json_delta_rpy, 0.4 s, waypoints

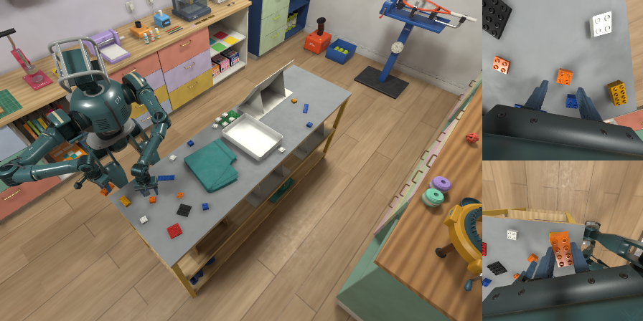R 389 -256 972, 0 1 -100, -95 -31 -1, 30. L 501 -106 868, -1 -1 -100, -61 -79 1, 54. Base. Camera 1340 -320 2114, -41 45 -80, 74 68 1

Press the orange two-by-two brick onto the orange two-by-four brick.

{"right": {"position": {"x": 0.6, "y": 1.1, "z": 0.2}, "grip": 0.20}, "left": {"position": {"x": 3.0, "y": -10.8, "z": -10.0}, "rotation": {"roll": -0.2, "pitch": -0.4, "yaw": -0.2}}, "base": {"forward": 0.0, "left": 0.3, "turn_left": 0.0}}
